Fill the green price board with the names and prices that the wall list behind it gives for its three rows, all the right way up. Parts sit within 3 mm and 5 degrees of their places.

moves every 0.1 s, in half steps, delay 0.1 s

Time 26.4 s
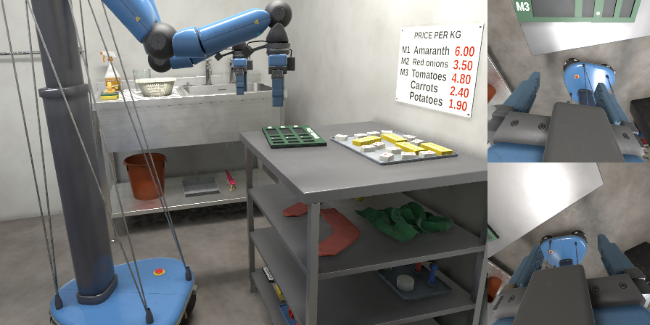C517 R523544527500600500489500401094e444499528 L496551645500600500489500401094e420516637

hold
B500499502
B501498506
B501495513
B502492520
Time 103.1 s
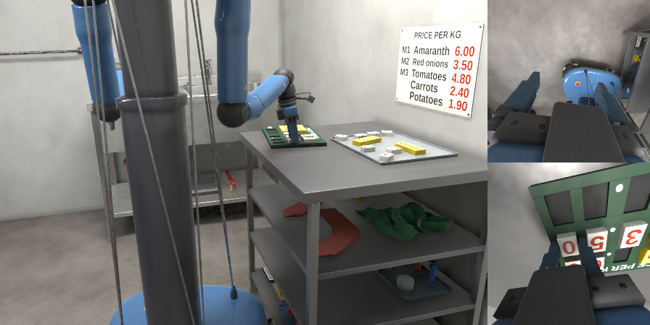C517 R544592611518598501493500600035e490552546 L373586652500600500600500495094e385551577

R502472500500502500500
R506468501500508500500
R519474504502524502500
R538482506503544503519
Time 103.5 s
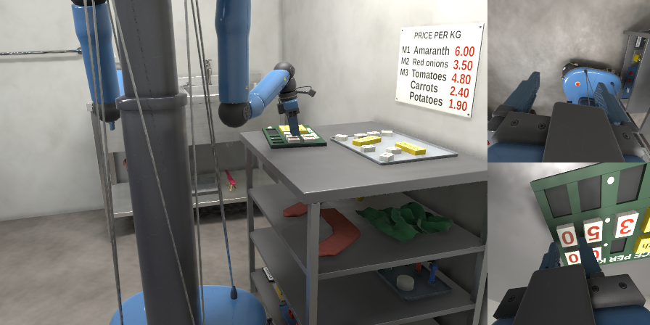C517 R546586611518598501498499600035e491552548 L373586652500600500600500495094e385551577

R558492509503566505500
R572500510506584507500
R580500510507592505500
R582500508507594505500
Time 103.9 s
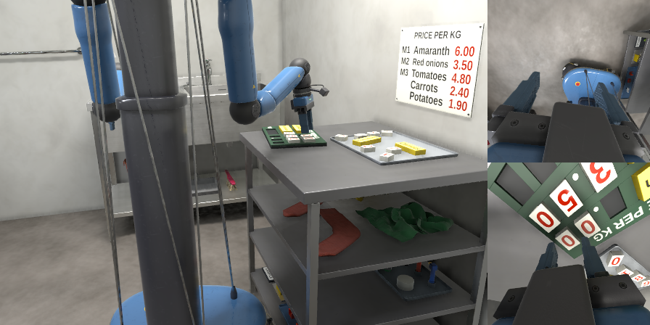C517 R559585613512599496551497586050e499552558 L373586652500600500600500495094e385551577

R583500506507594505500
R584500501507594503500
R584500499507594503500
R585500497507594503500
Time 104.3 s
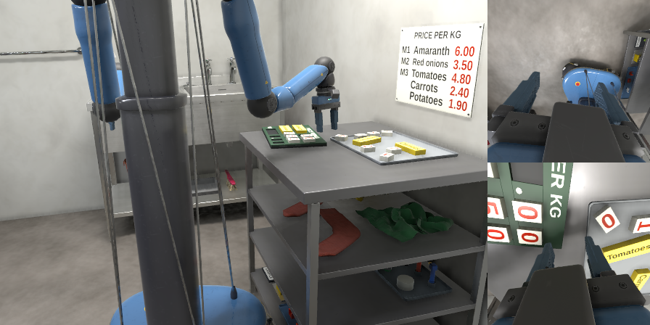C517 R578585614506600495595496531054e513550568 L373586652500600500600500495094e385551577

R587498495506594501500
R587500493506594501500
R586502489506596501500
R581504488506592499500
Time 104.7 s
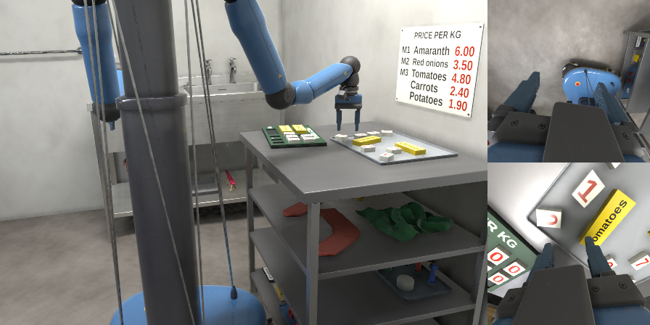C517 R595585613501600497595498468054e528544574 L373586652500600500600500495094e385551577

R571508488504580499500
R555510488502562500500
R531508493502536500500
R514504497502516500500
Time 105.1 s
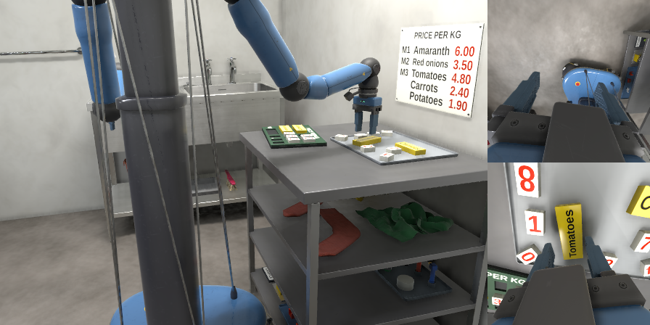C517 R611587611500600500557500418054e540538576 L373586652500600500600500495094e385551577

R504502499500506498500
hold
R498498500500500500500
hold
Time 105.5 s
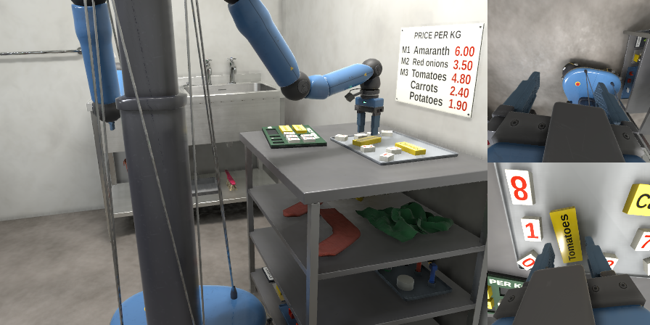C517 R612588610500600500553500415054e541537576 L373586652500600500600500495094e385551577

hold
R500510500
R500520500
R500526500
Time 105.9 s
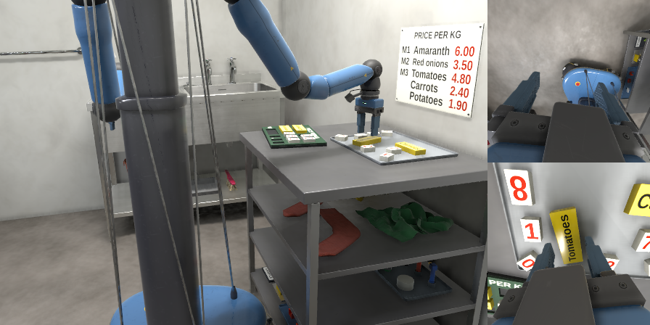C517 R612589610500600500553500415054e541537576 L373586652500600500600500495094e385551577

R500526502
R500520500
R500512500500500500479
R500506500
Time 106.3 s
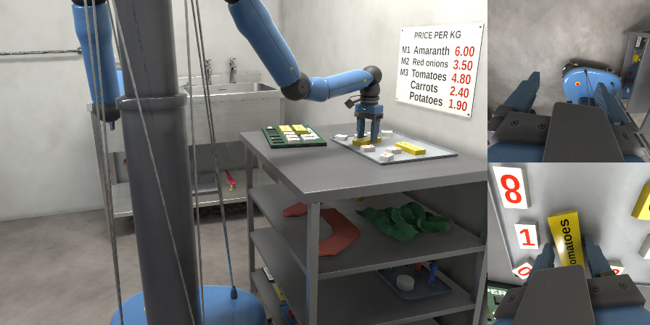C517 R612594611500600500553500415054e541537576 L373586652500600500600500495094e385551577

R500504500
hold
hold
hold
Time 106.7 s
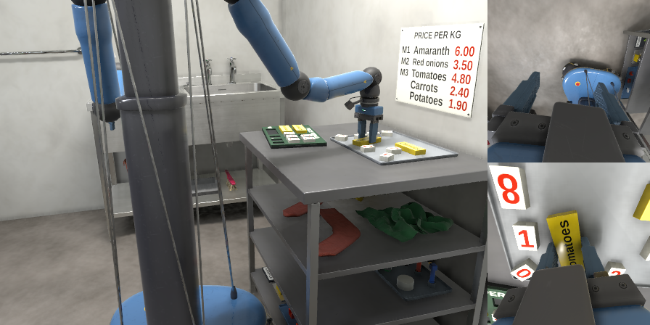C517 R612595611500600500553500415041e541537576 L373586652500600500600500495094e385551577

hold
hold
R500488500
R500476500
R498466500
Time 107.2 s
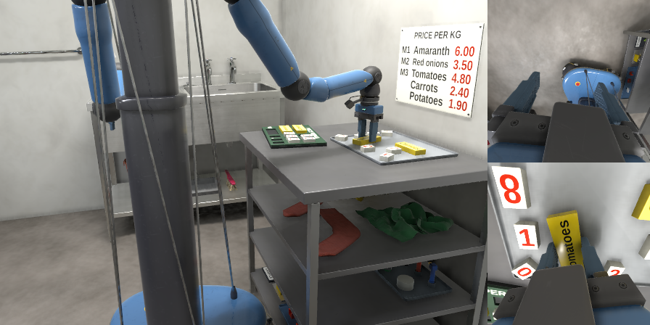C517 R612594611500600500553500415041e541537576 L373586652500600500600500495094e385551577

R494460501500504500500
R478464511500516500500
R458474524500528500500
R431488538500546500500
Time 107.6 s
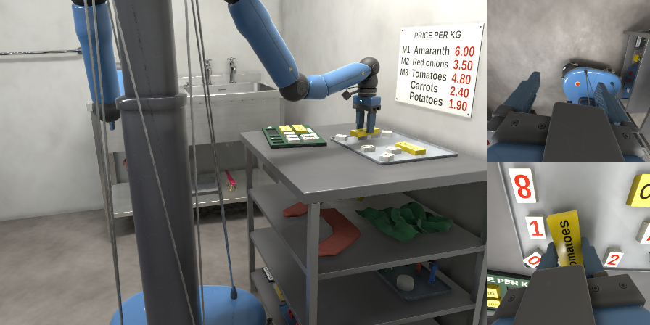C517 R609586612500600500545500411041e539538576 L373586652500600500600500495094e385551577

R409496550500562500500
R398500556500570500500
R394500557500572502500
R392500557500574502500
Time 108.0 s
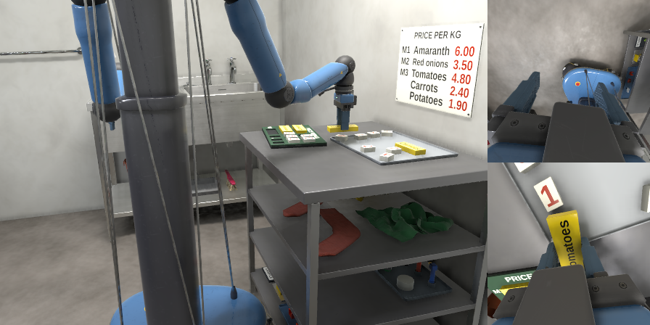C517 R589585624501600500500500400041e528543577 L373586652500600500600500495094e385551577

R394500559502574502500
R394500559502574500500
R393500559500574500500
R393500559500574502500
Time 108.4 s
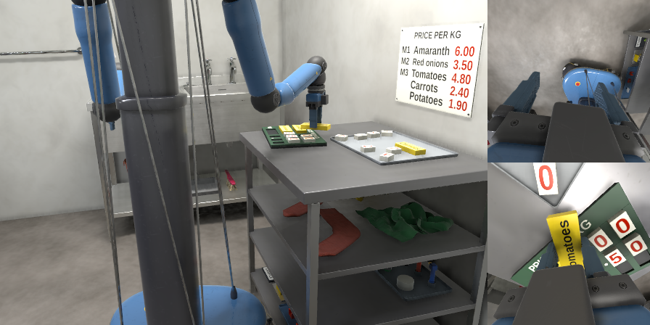C517 R565585636501600500446500416041e516547577 L373586652500600500600500495094e385551577

R394500559500574502500
R394500559502576502500
R396502557502574502500
R407506550500564502500
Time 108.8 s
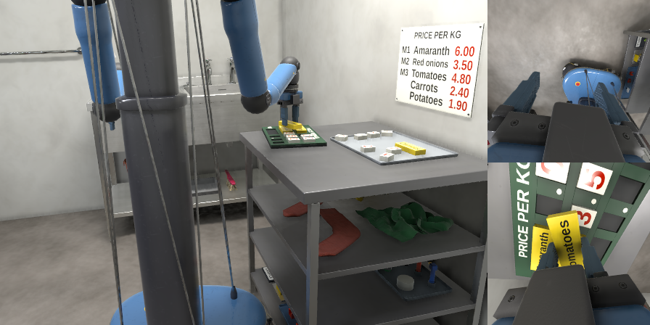C517 R541585649500600500409500458041e509548579 L373586652500600500600500495094e385551577

R424508544500554500500
R451506530500536500500
R476504514500518502500
R491502506
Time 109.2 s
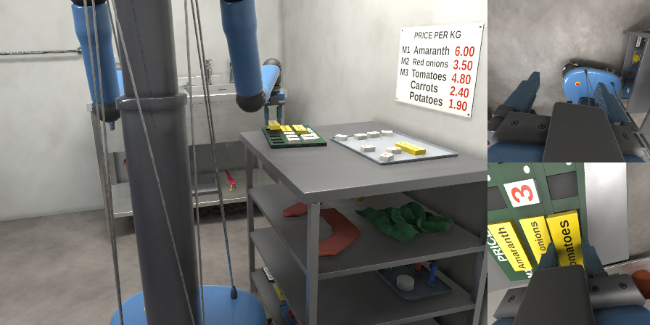C517 R527587657500600500400500491041e504547583 L373586652500600500600500495094e385551577

R498500500502502500500
hold
R502500500500500500500
hold
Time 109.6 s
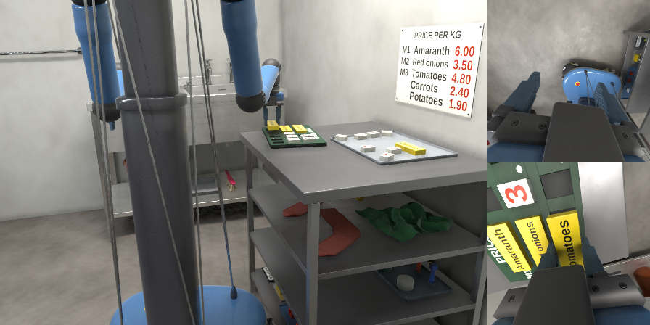C517 R526587657500600500400500493041e504547582 L373586652500600500600500495094e385551577

hold
R500506500
R500512500
R500516500
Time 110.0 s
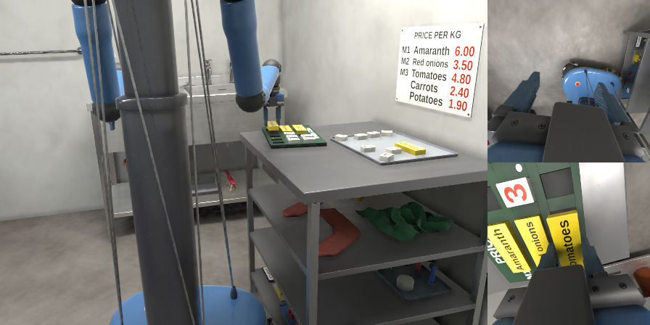C517 R526588657500600500400500493041e504547583 L373586652500600500600500495094e385551577

R500518500
R500518498
R500514498
R500510500
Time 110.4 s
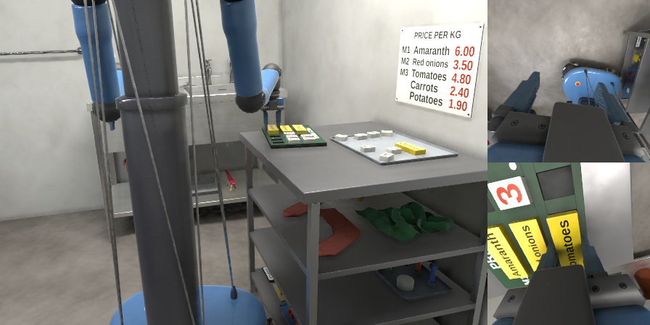C517 R526592657500600500400500493041e504548582 L373586652500600500600500495094e385551577

R500508500
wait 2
R500502500500500500510
R500502500500500500506
hold
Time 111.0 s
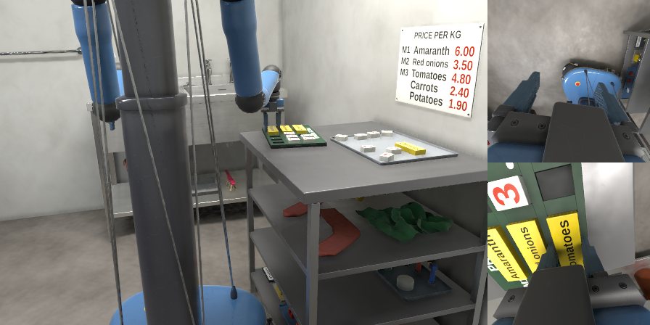C517 R526593657500600500400500493041e504548582 L373586652500600500600500495094e385551577

hold
hold
hold
R500494498
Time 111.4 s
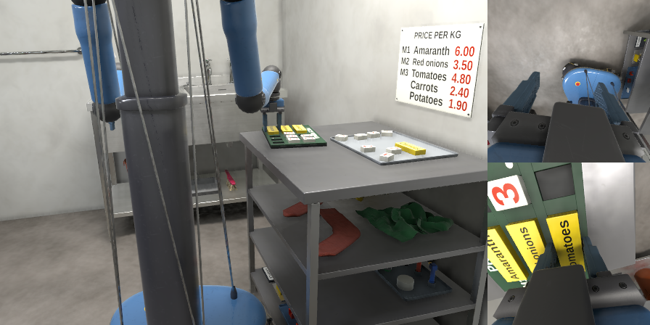C517 R526594657500600500400500493047e504548582 L373586652500600500600500495094e385551577

R500486498
R500478500
R502468502
R516468496498502500500
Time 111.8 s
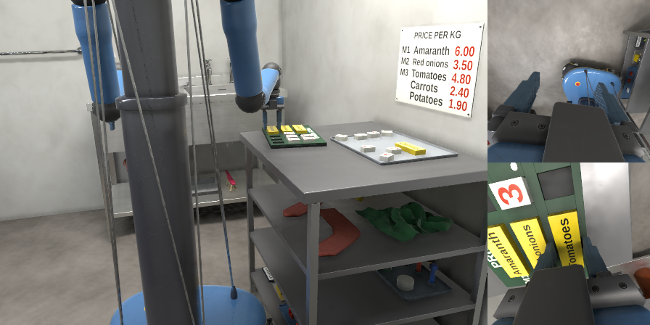C517 R526590657500600500400500493047e504548582 L373586652500600500600500495094e385551577

R537474490498506500500
R567482479498512498495
R597492466496518499500
R615498453496522499500
